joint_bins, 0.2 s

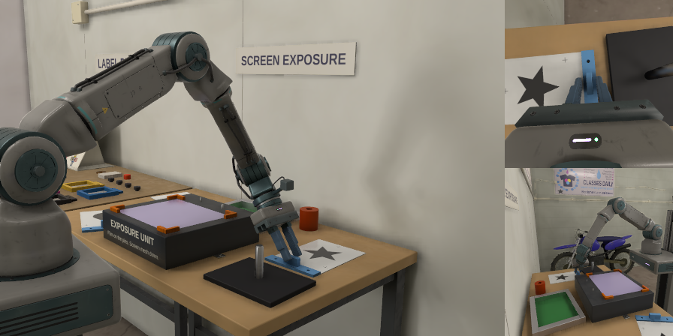R joints -12 56 0 89 131 -49 131, 636 -7 32, 9 -57 -82, -99 -15 0, 26. Torso joints 571. Camera -105 -836 446, 59 79 -19, 80 -60 1

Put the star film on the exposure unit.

129 131 128 126 127 129 128 0 128
